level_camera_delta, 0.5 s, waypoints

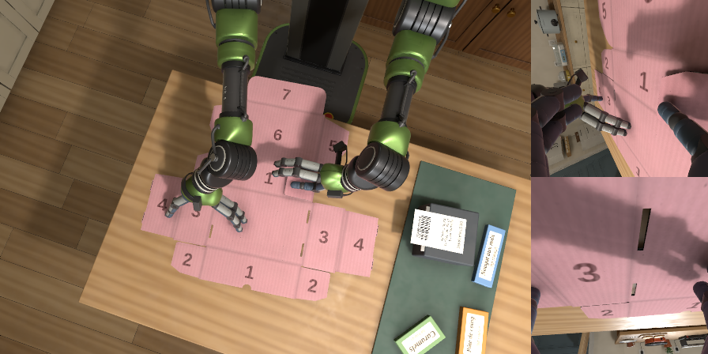R -146 923 75, -4 87 -49, 99 -3 -14, 126, tips 0 -90 136, 12 91 136, -12 83 140. L 51 863 168, -88 47 13, 43 87 -21, 81, tips 0 50 146, 12 -47 147, -12 -47 147. Base. Camera 933, 0 98 19, 100 0 0

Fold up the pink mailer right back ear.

R501511502501500499500t500507504i500493504m500500500 L500503499500500500501t500500499i500499500m500499500 B500500500
